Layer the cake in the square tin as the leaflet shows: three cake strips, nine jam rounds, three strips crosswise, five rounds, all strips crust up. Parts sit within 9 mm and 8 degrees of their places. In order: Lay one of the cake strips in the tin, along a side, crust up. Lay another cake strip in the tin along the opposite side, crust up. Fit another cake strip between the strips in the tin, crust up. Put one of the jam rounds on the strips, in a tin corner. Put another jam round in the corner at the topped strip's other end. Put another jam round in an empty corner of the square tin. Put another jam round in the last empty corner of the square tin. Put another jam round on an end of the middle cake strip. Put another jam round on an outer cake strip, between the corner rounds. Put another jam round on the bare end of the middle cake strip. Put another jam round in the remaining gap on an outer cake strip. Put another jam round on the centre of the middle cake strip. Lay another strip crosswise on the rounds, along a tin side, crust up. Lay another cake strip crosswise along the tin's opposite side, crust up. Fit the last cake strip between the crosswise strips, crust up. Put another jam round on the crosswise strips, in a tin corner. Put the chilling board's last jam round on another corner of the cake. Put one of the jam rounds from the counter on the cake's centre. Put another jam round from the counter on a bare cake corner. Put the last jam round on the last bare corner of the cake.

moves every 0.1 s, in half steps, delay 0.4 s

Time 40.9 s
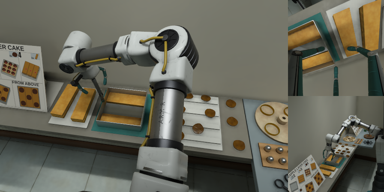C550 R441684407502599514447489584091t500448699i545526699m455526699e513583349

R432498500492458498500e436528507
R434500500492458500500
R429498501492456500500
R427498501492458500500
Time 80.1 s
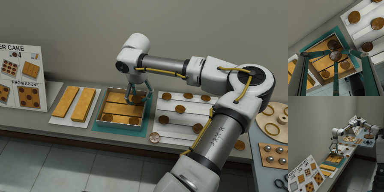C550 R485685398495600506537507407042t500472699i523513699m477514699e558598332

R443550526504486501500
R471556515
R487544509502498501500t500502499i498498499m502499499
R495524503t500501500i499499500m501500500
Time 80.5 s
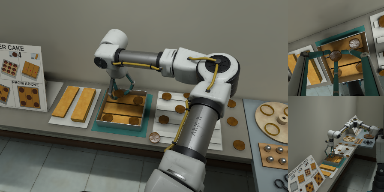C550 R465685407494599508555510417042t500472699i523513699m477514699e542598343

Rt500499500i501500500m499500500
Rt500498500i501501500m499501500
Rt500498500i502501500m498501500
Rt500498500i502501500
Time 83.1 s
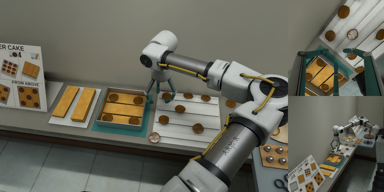C550 R514685398498600502502502400058t500464699i530517699m470518699e567598323

R534514491
hold
hold
hold
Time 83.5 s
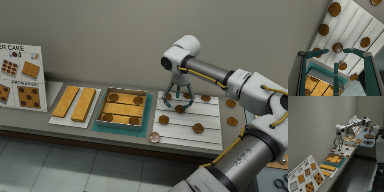C550 R533688393500600500485500401058t500464699i530517699m470518699e575600314

R501514498
R504530499
R507540498
R504538499e499512504
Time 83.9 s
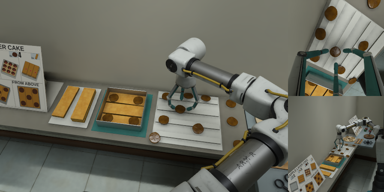C550 R536690393500600500484499401058t500464699i530517699m470518699e577601312

R501526498
R499516498t500502500i498499500m502499500
Rt500503500i497498500m504498500
R499502496t500504499i495497499m506497499
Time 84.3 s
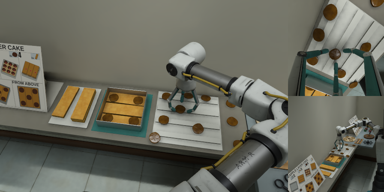C550 R537695393500600499484499401058t500464699i530517699m470518699e577603312

R498498493t500503500i497499500m503498500
Rt500501500i498499500m502499500
R497496495t500503500i496498500m504497500
R497494497t500503501i497498501m503498501
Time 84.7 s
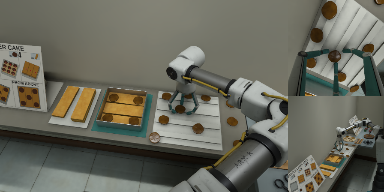C550 R538699393500600499484499401053t500466699i528516699m472516699e577604312

Rt500504501
R499492498t500502499i498499499m503498499
R499488498t500502499i495497499m505497498
R498482499t500505499i493496498m508495498
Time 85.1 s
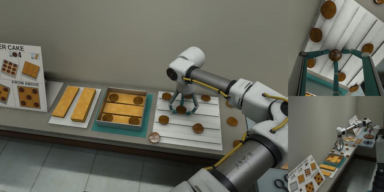C550 R537699392500600500484500401045t500469699i524514699m476514699e577604312

R498484499m507496499
Rm506496499
hold
hold
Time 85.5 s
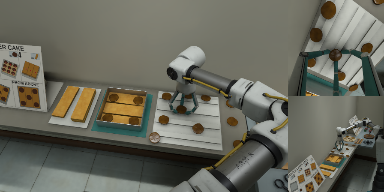C550 R537697392500600500484500401043t500470699i523513699m477514699e577604312

R484478498501504498500
R468460497501508498500
R432448498501518498500
R402452496499528498500e469474537
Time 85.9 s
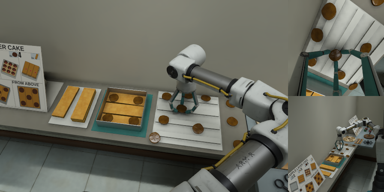C550 R537696392500600500484500401042t500471700i523513699m477513700e577603312

R379462496499534498500e457474550
R370468498499536498500e449476557
R369480495501536498500e442480561
R369488495501536498500e437486562
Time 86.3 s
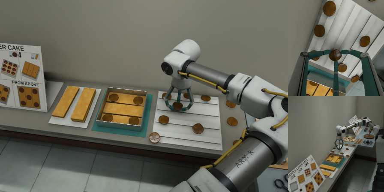C550 R530690392501600500477500403041t500471700i523513699m478513700e576601313

R369494495501536498500e434488561
R372500496501534498500m506498498e430492560
R404524496501528498500
R439550496500518500500
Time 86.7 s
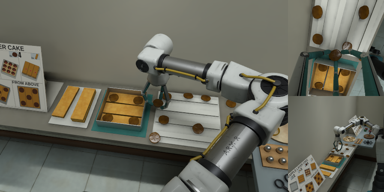C550 R507685392502600499456500410041t500471699i523513699m478512700e567596323

R476558496
R495546496502504501500t500503499i496497499m504498499
R501524496t500501500i499499500m501499500
Rt500499500i500501500m499500500
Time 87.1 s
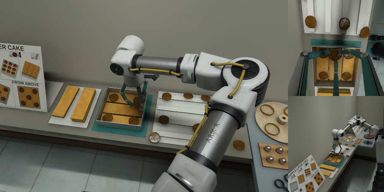C550 R487687391504600499439502421040t500472699i523513699m478513699e554594334

R499500498t500498500i501501500m499501500
Rt500498500i502501500m498501500
Rt500497500i502501500m498501500
Rt500499500i502501500m497502500
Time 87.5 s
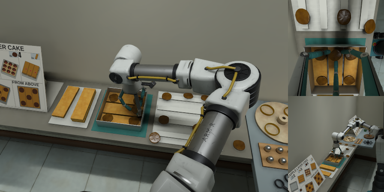C550 R486695391504600499437502422041t500471700i523513699m478513699e553599336

Ri502501500m497502500
hold
hold
hold
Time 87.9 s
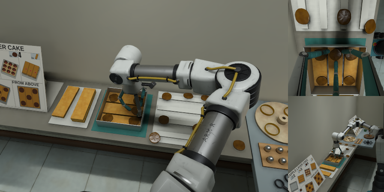C550 R486695391504600499437502422047t500468700i525515699m476514699e553599336

R494476498
R494456500t500497500i503501500m497501500
R504440509500506500500t500496500i504502500m496502500e502470492
R520444518502514501500m497502500
R546462529502526501500
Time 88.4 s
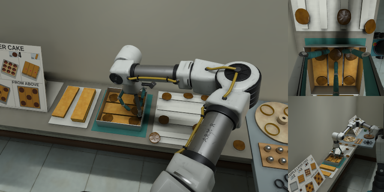C550 R486695391504600499437502422050t500468700i527516700m473516700e553599336

R567482537504532501500
R579494544503538503500
R583498546503540503500e526506480
R583498546503540503500
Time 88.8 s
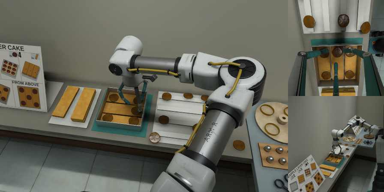C550 R488686393503600500433502426058t500465699i530517700m470517699e553595335

R583500546504538501500
R583508546504536501500
R579516544504530501500
R566520539504520501500
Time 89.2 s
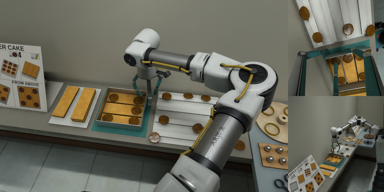C550 R502685401502600501417502444058t500465699i531517700m470518699e558595331

R550520528
R529514516
hold
hold
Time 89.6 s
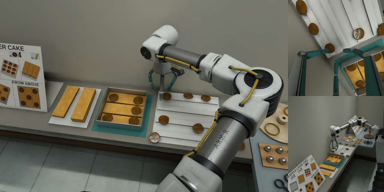C550 R517687410500600502407501462058t500465699i531517700m470518699e561598329

hold
R501514498e497502503
R505530497
R507540498
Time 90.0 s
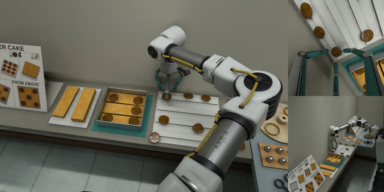C550 R522690413500600503407501464058t500465699i531518700m470518699e562600329

R505538497
R503528497
R499514498t500503500i498499500m502499500
R498504499i495498499m504497499
R498500501t500504499i494497499m506496499
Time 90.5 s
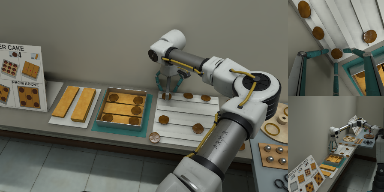C550 R523694413501600503407502464058t500465699i531518700m470518699e562601329

Rt500504500i497498500m503498500
R498498501t500503500i497498500m503499500
R498496499t500503500i496498500m503499500
R498496499t500504499i494497499m505497499
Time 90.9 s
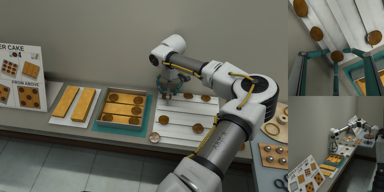C550 R524698413501600503407502464054t500467700i529517699m471517699e562603330

R498494499m506497499
R498492499
R499486498
R497482497m505499499
